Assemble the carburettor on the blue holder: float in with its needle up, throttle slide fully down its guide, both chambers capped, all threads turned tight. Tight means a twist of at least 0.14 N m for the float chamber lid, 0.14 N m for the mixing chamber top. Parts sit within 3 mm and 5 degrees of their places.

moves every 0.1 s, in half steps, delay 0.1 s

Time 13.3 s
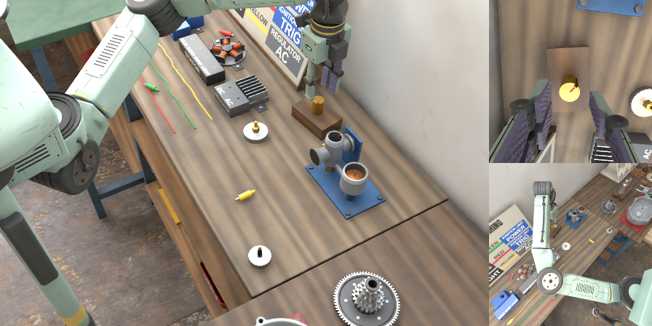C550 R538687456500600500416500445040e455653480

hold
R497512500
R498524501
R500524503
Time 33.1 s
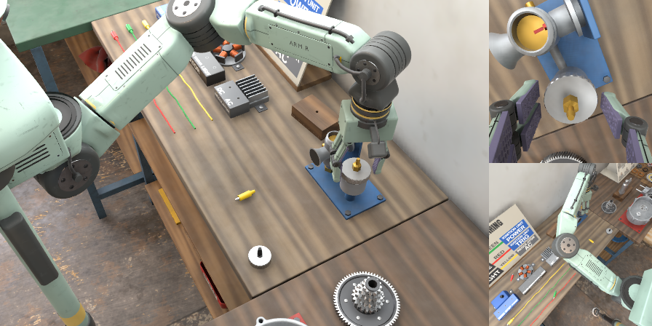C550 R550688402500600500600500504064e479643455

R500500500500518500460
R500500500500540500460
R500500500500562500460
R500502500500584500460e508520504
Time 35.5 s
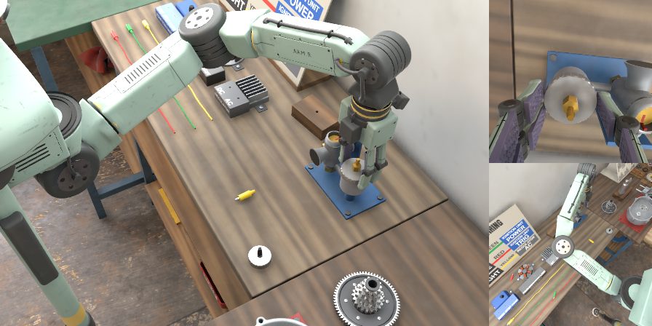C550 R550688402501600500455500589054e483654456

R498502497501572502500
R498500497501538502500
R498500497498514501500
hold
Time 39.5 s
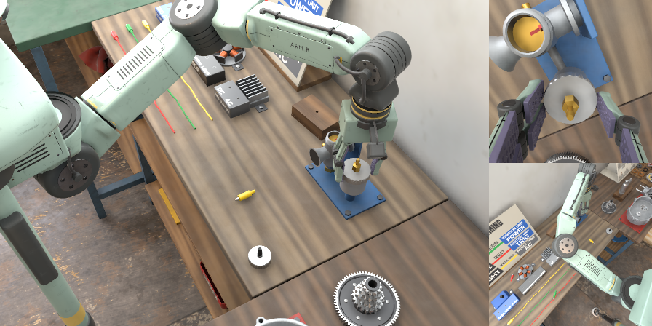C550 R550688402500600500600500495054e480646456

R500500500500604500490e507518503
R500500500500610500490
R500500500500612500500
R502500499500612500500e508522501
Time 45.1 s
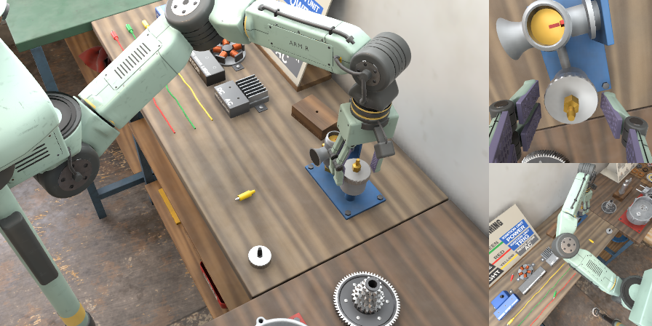C550 R550688402500600500597500522064e478643455

R500500500500502500460
R500500500500510500460
R500500500500520500460
R500500500500538500460
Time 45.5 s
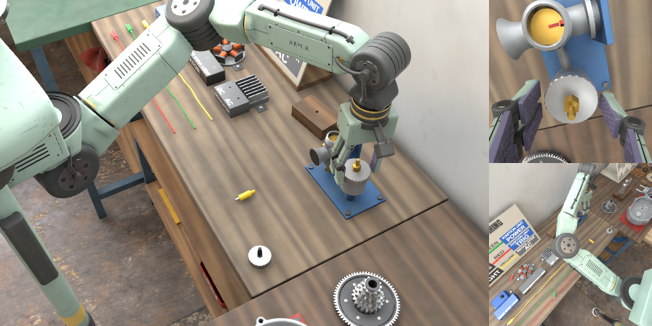C550 R550688402500600500598500520058e478643455

R499502498500562500490
R499502498500584500490e507516503
R499502498500598500490
R500502500500604500500
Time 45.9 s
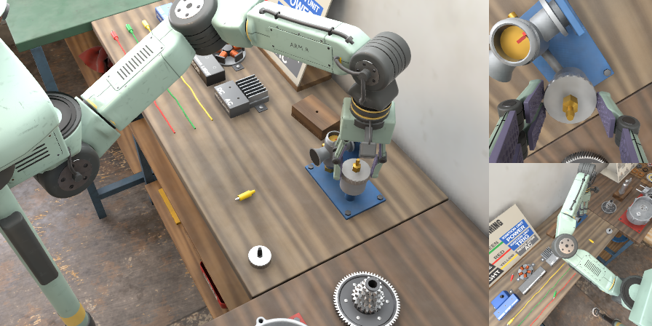C550 R550688402500600500597500475054e479646456

R500502500500606500500e510522503
R500502500500606500500
R502502499500608500500e510520500
R502502499500606500500
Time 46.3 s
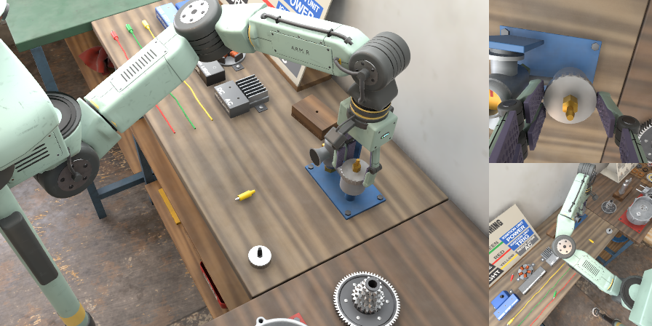C550 R550688402500600500549500413054e481651457

R502502499500604500500e507518500
R500502497500606500500
R500502497500608500500e499494498
R500502497500608500500e496486498
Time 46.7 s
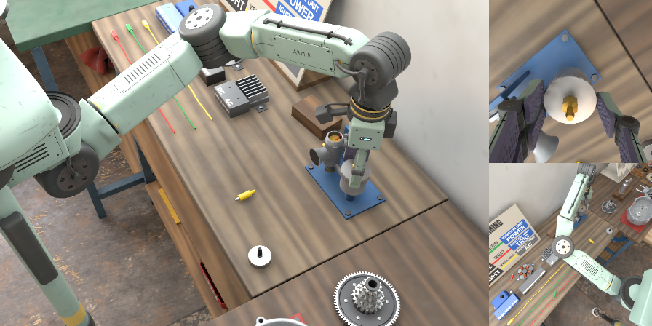C550 R550688402500600500472500404054e483655457

R500502497500608500500
R502502496500606500500e504510499
R502502496499608498500e497490500
R500502497497608500500
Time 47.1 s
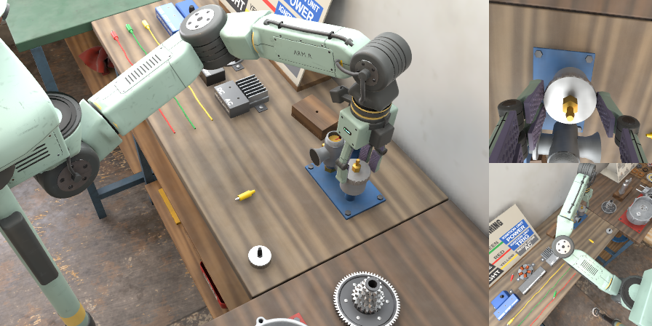C550 R550688402500600501411500454054e483655456

R499502496498606501500e503510500
R499502496500606500500e498498501
R499502496500608500500e497490500
R499502496498608501500
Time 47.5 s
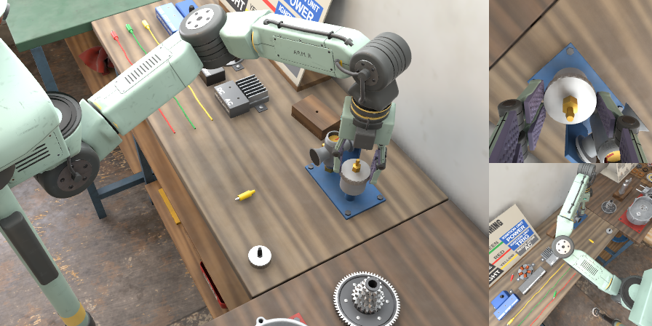C550 R550689402500600501406500534054e483654456

R499502496498610501500e504512499
R499500496498608501500e497492500
R499500496498604501500e496490501
R499500496498590501500
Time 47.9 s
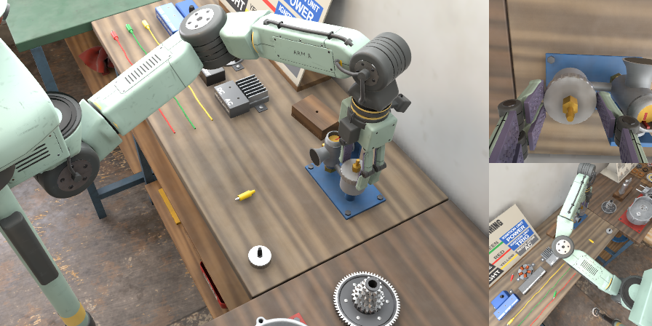C550 R550689402500600500460500592054e483654456

R499500496500570500500
R498500497500542500500e500504500
R498500497
hold
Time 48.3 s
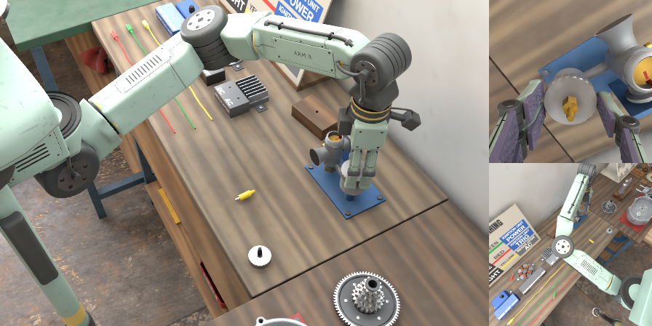C550 R550689402500600501509499600054e483655456

hold
R500500497497502500510
R500500497497502500509
hold
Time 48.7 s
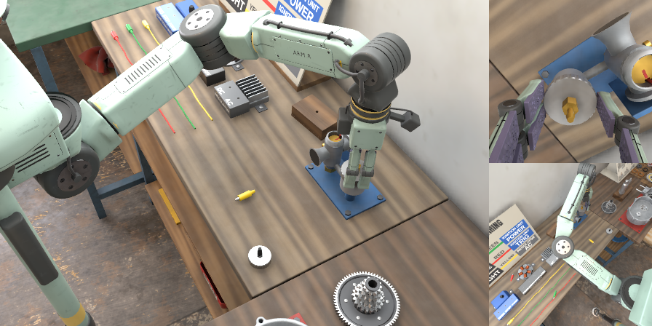C550 R550689402500600500511500599055e483655457

R500500497500500500500
hold
hold
R500488500500498500500
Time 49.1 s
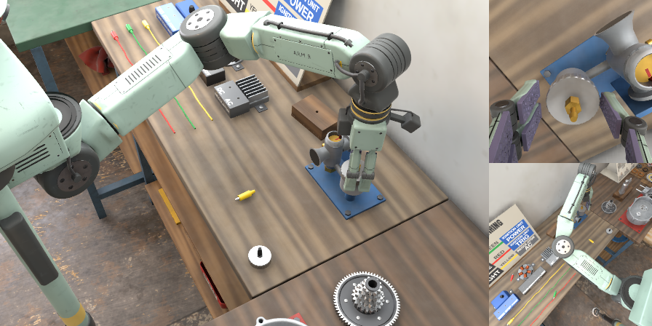C550 R550689402500600500511500599063e483655456

R500466500500496500500
R496448498500480500500
R489442495500454500500e492460486
R472452481500428500500e485456493
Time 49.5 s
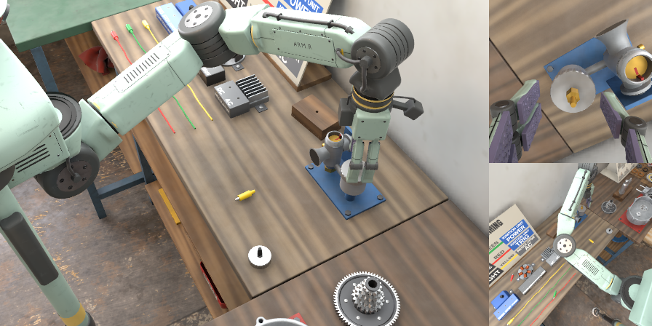C550 R549681401500600500499500600063e483652455

R446476462500408500500e478460503
R428498450500398500500e472466512
R418514445500394500500e469466512
R415526442498394501500e467460509
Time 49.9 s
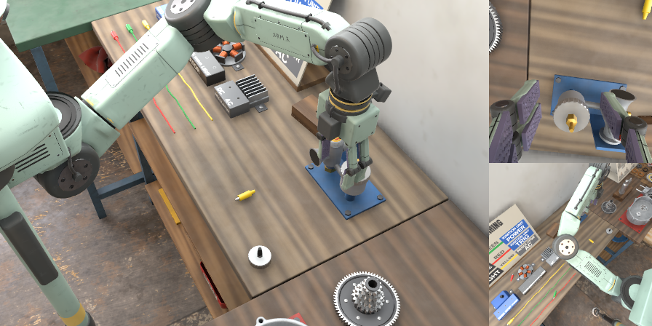C550 R537676393501600500434500575063e478643455

R414534440498392501500e468456503
R415538442498390501500e468452496
R418544442497390502500e471460491
R424548448497396502500e494488495
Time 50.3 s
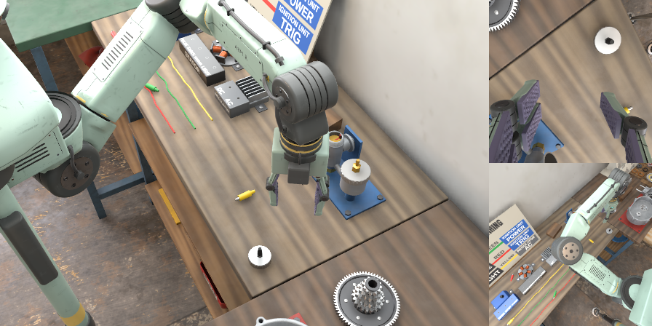C550 R518684380501600501400501503063e471633456

R433550454498400501500e524530503
R446548462498412501500e543558506
R468542479498440501500e538558505
R486530490498468501500e525542504
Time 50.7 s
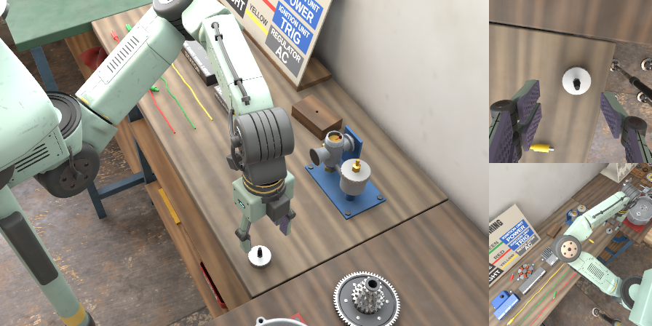C550 R505695370501600500421501438063e474637455

R495516496498486501500e514524502
R499504498
hold
hold
R500520500e513526501
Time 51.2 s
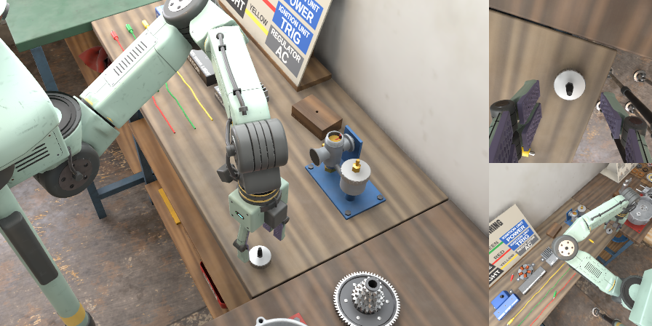C550 R504698370500600500428500431063e477643456

R500538500e522548504
R502542499e519542503
R502534499
R499524498
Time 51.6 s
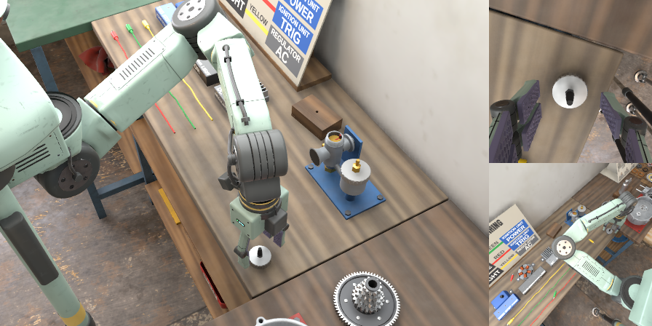C550 R504704370500600500428500431063e481650457

R498516501
hold
hold
hold
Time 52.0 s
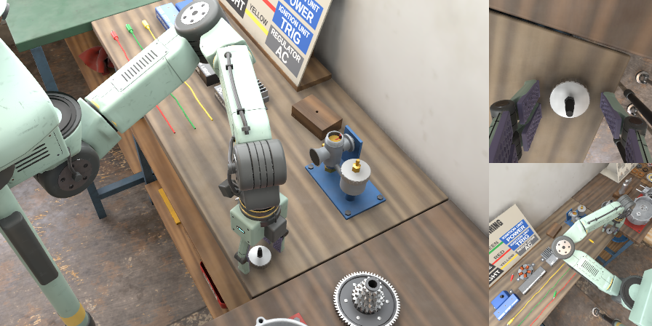C550 R504708370500600500428500431063e481652457

R500500500500500500460
R500500500500500500460
R500500500500500500460
R500500500500500500460
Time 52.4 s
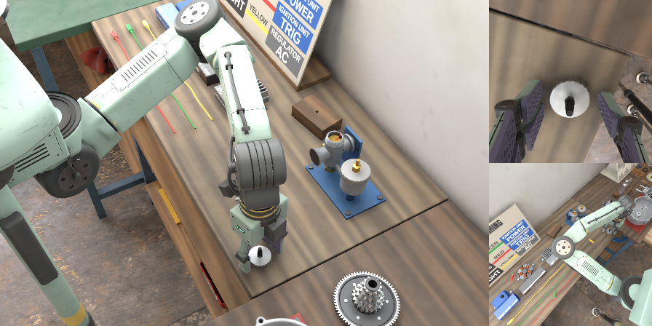C550 R504708370500600500428500431054e481652457

R500500500500500500460
R500500500500500500460
R500500500500500500490
R500500500500500500490
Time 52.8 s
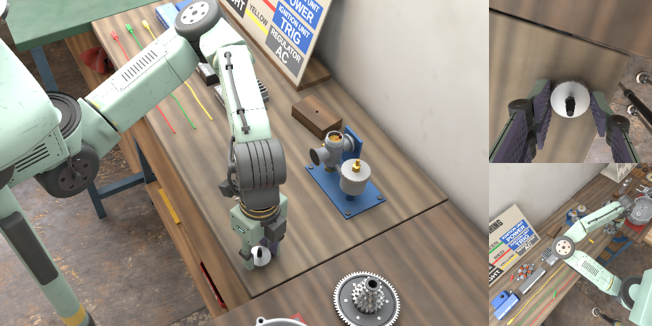C550 R504708370500600500428500431041e481652457

R500492500500500500490
R501476502500498500500
R508460511500486500500
R521450527500466500500
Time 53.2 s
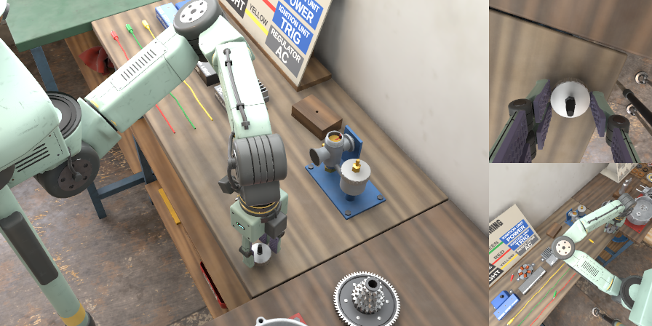C550 R504704370500600500429500429041e481651457

R534446545500442500500e479492519
R541446559501418502500
R546448566501402502500
R548452564502402499500e472484519
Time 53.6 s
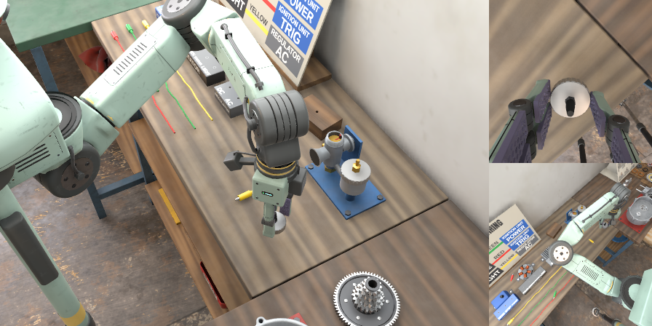C550 R512693381500600500473499404041e476647461

R549454566502400499500
R550458568500398500500
R550458568502400499500e481486508
R553460568502400499500
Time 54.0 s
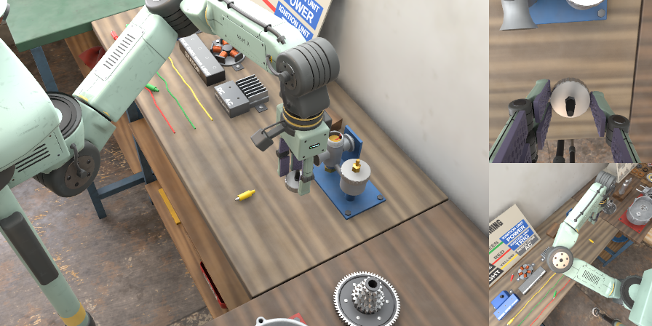C550 R523682396500600500548500412041e469642465

R555466569500398500500e490486500
R554468567502400499500e499494498
R552476561502404499500e500490493
R549488553502410499500e499484488
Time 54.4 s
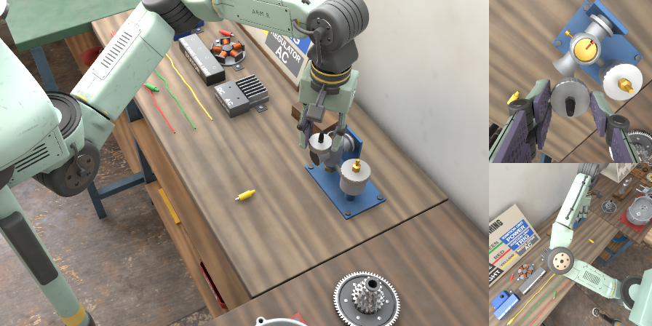C550 R535675411500600500596500471041e467640465

R537500535502434499500e500488490
R523510518502460499500e499494496
R510512508502482499500
R504506502500494500500
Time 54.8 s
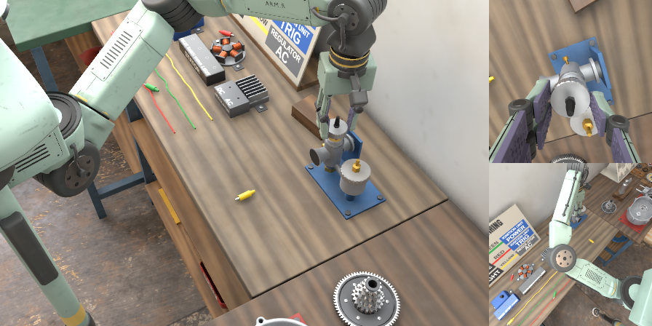C550 R542675418500600500599500514041e467638463

hold
R499500498
hold
R500508500
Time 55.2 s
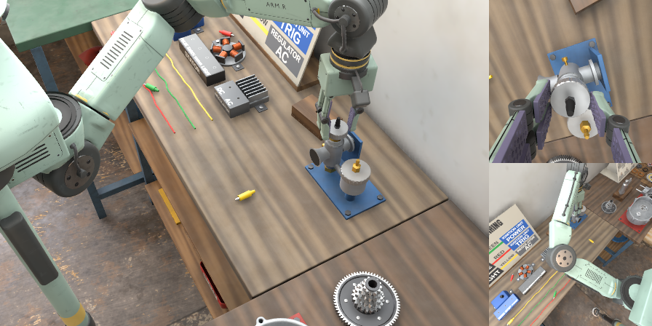C550 R542676418500600500599500515041e467638463

R500520500
R497524500
R497518500
R500512500
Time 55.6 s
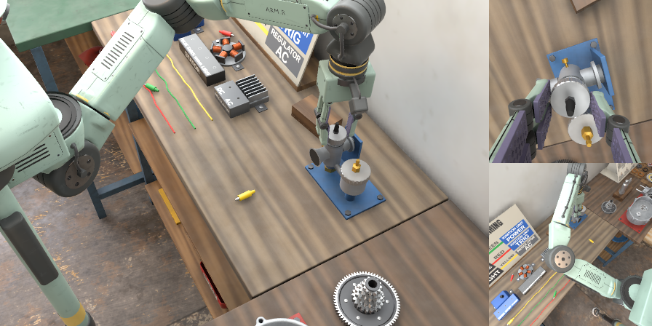C550 R541679418500600500599500515041e467639464

R500512500500500500500
R500512500
R499508498498504501500
R500504500501512502500
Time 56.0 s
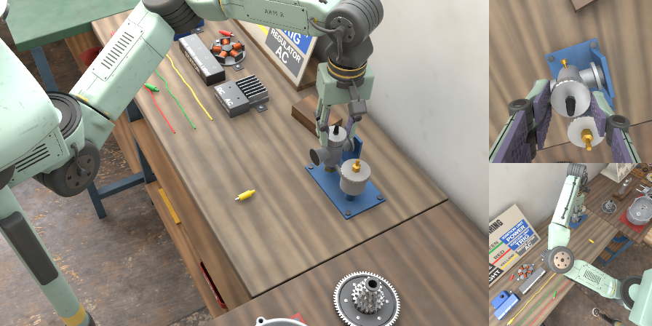C550 R542680418501600500599499515041e467640465

R498504501501524502500
R498504501500542500500
R498504501500562500500e506516505
R500504500500580500500
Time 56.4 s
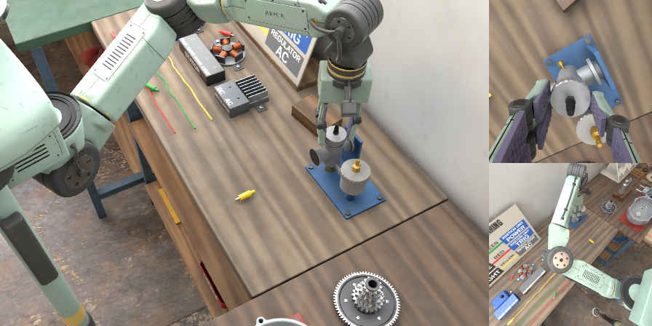C550 R541680418501600500600499491041e468642466

R500504500500598500500e513526505
R500504500501608502500
R501504502500608500500e512526504
R501504502500608500500
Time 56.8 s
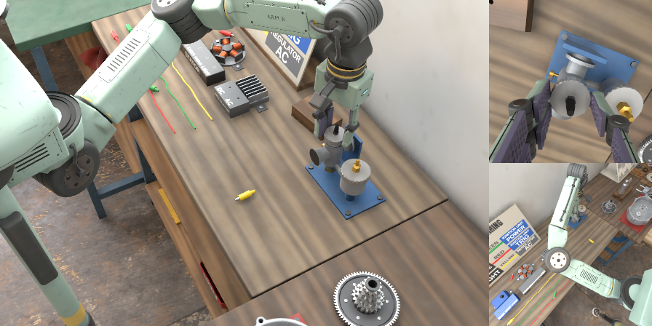C550 R541681418500600500567500426041e470647467

R503504500500610500500e511522502
R503504500500610500500e502500499
R504504499500610500500e500502500
R503504498500608500500e507514500
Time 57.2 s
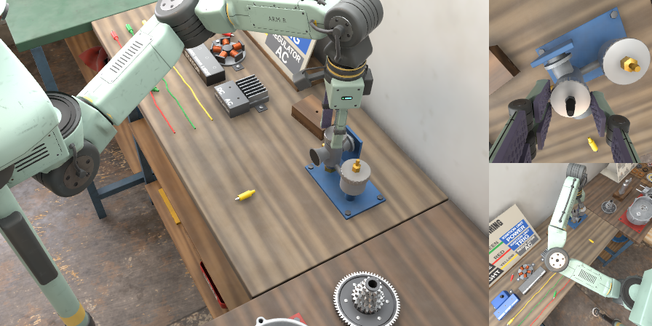C550 R541681418500600500491500400041e472650467

R503504498500608500500e500500500
R505504497499608498500e500498500
R505504497499608498500e500502500
R504504495499610498500e499496498
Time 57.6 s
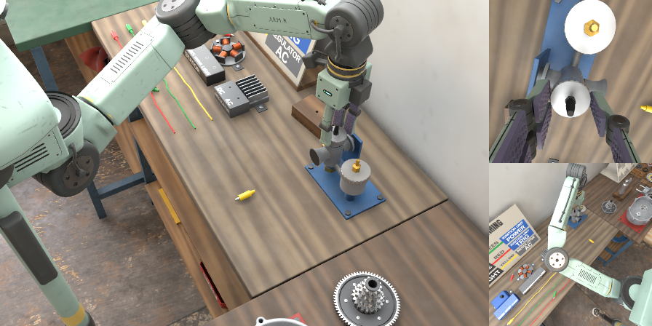C550 R541681419500600500421500439041e472651467

R504504495500610500500
R503504493500610500500e502500499
R503504493498610501500e497494500
R501504494498610501500
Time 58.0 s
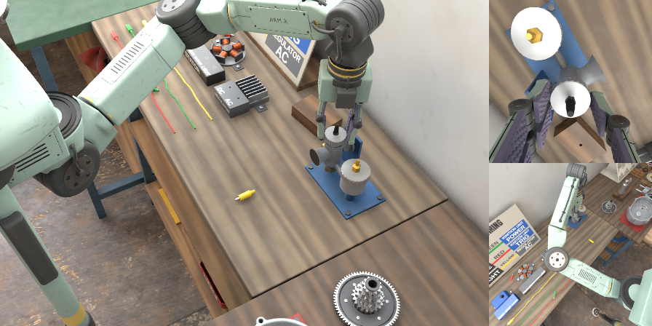C550 R542681419500600501401500516041e472651467

R500504493498612501500e500502500
R500504493498612501500e497494500
R500504493498610501500e503506500
R500504493498600501500e500500500
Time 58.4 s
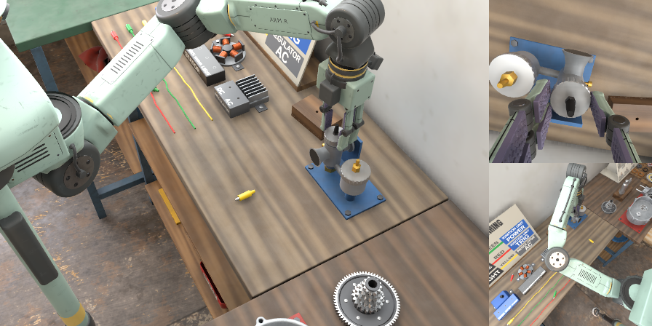C550 R542681418500600501444500583041e472650467

R498504494498584501500e497494500
R498504494498556501500
R498504494498526501500
hold
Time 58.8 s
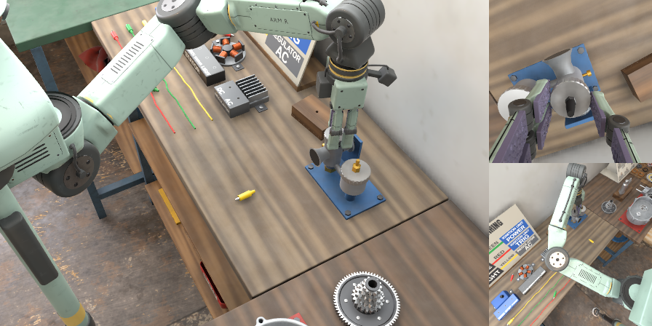C550 R542681418500600500493500600041e472650467

hold
R497504495498494501510
R498504497500484500500
R498502497500462500500
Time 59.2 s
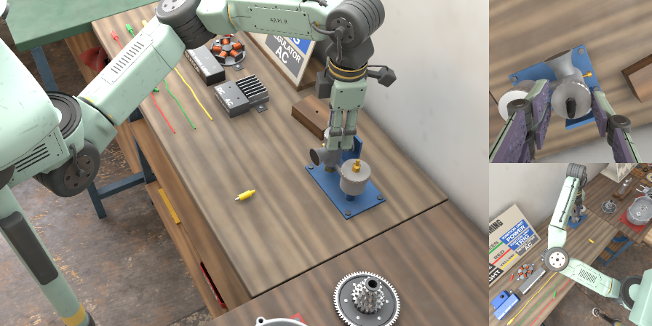C550 R542681418500600500491500600045e472651467

R500500500500438500500e492482499
R500500500498414501500
R500498500500398500500e486474498
R500500500500392500500e484468494
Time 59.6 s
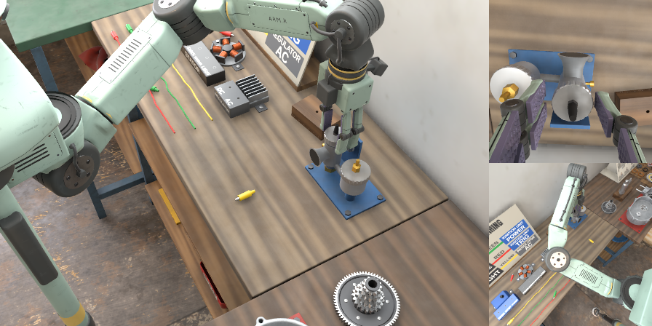C550 R542681418500600500442500581051e471648467

R500500500500388500500
R498500501500388500500
R500500500500390500500e496492501
R500500500500390500500
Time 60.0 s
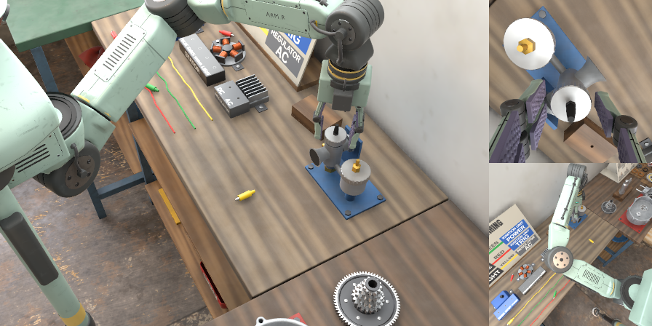C550 R541681418500600500401500511051e468642465

R500500500500388500500e500500500
R500500500500390500500
R500500500500390500500e502508503
R500498500500390500500
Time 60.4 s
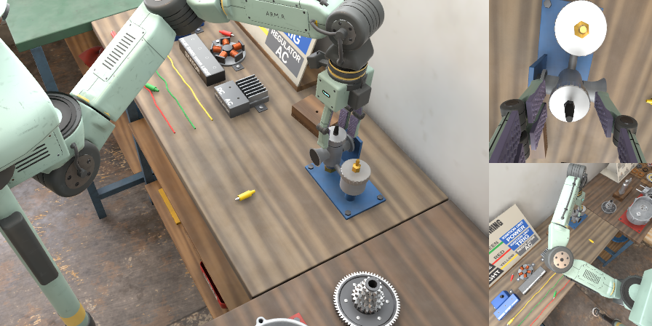C550 R542681418500600500426500433051e468641465

R500500500500390500500e501504502
R500500500500390500500
R500500500500388500500e500500500
R500500500500388500500
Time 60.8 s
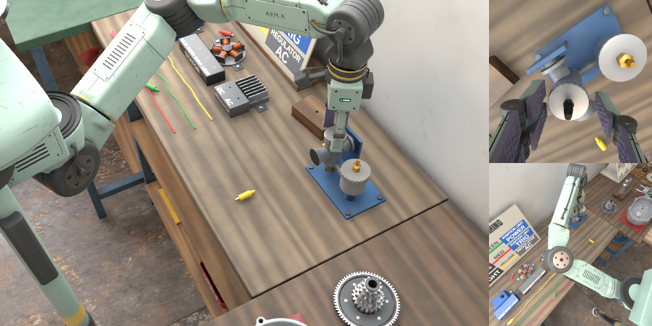C550 R542681418500600500501500400051e468642465

R502500499500390500500e501506502
R500500500500390500500
R500502500500390500500e497496500
R500500500500390500500e501504502
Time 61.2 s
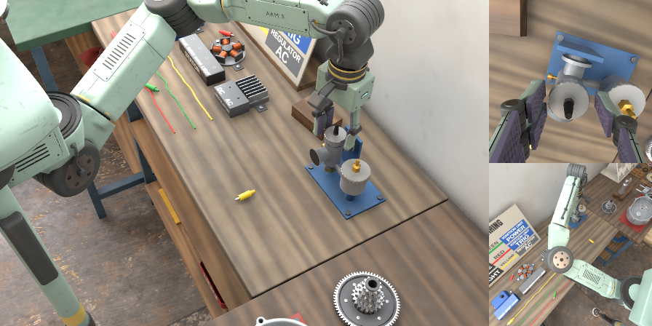C550 R542681418500600500575500434051e468642465

R500500500500392500500
R500500500500406500500e503506500
R500498500500430500500
R500500500500460500500
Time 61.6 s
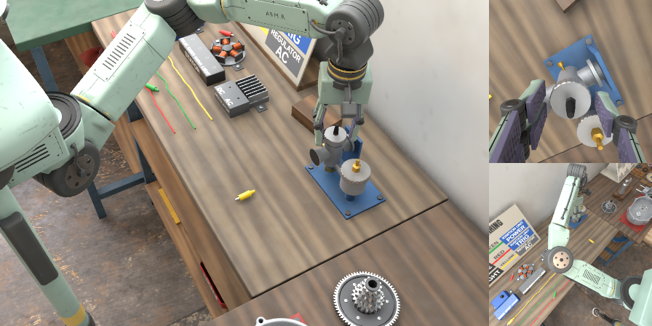C550 R541681418500600500600500503051e468642465

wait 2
R500500500500500500500
hold
R500500500500502500460
R500500500500508500460
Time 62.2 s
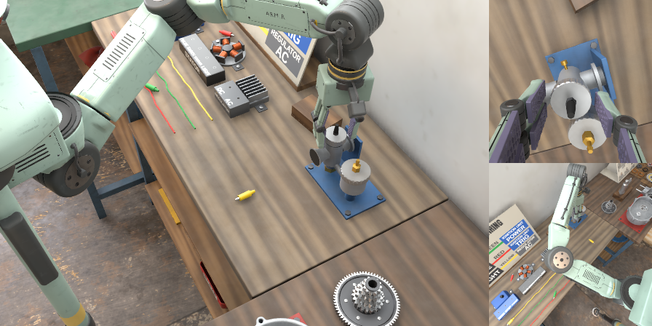C550 R541681418500600500599500514051e468642465

R500500500500518500460
R500500500500540500460
R500500500500562500490
R500500500500586500490
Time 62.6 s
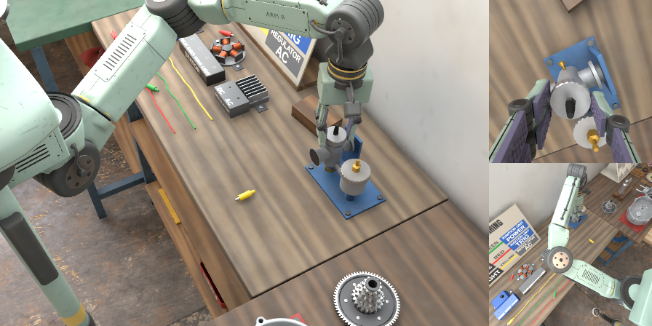C550 R542681418500600500600500498041e468643466

R500500500500604500490e512524504
R502500499500608500500
R502500499500610500500e514528502
R502500499500610500500e510518500
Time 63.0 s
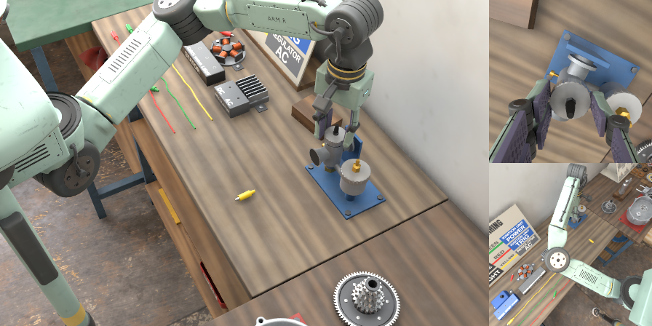C550 R541681418500600500572500431041e471649467

R502500499500610500500e499496498
R503500498500614500500e500496497
R503500498500612500500e502500499
R503500498499612498500e500498500
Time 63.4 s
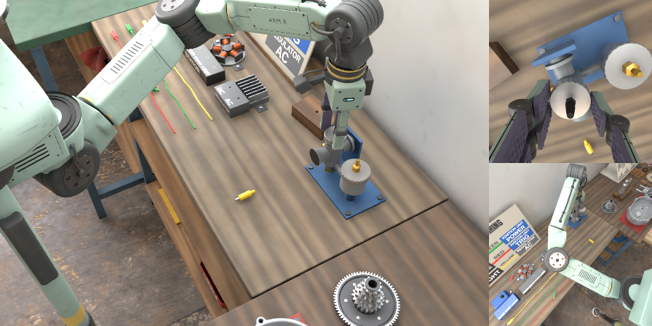C550 R541681418500600500496500400041e472651467

R502500496499612498500e503506500
R502500496499612498500e500500500
R502500496499612498500e499494498
R501500494500610500500e502504499
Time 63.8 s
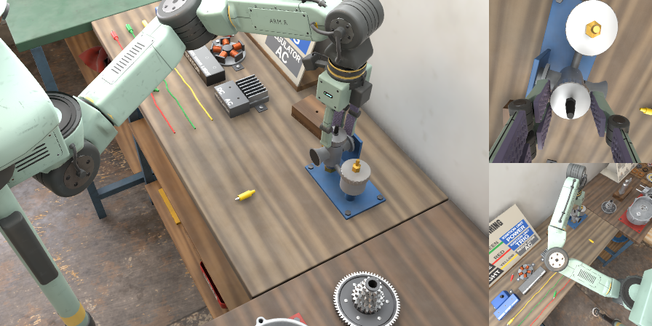C550 R541681418500600500422500437041e472651467

R501500494500610500500e499496498
R501500494498612501500e500500500
R501500494498612501500e503506500
R501500494498614501500e500500500
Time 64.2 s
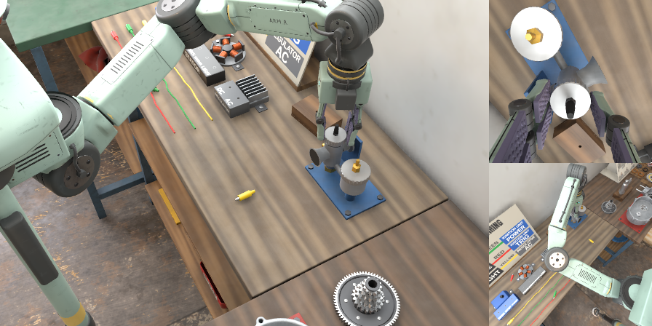C550 R542681419500600501401500515041e472651467

R498500494498610501500e502502499
R498500494498612501500e497496500
R498500494498612501500e499496498
R499500496498594501500
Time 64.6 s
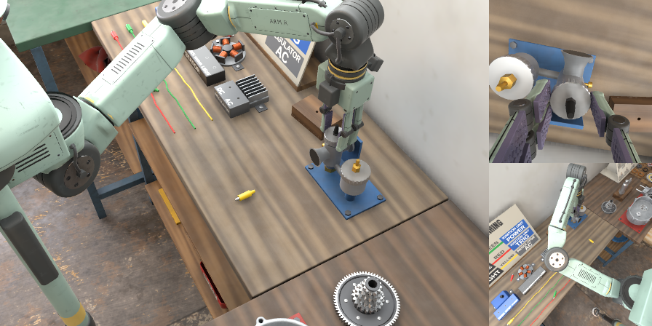C550 R542682418500600500447500585041e472651467

R499500496498572501500e507512500
R498500497500540500500
R498500497500514500500
hold
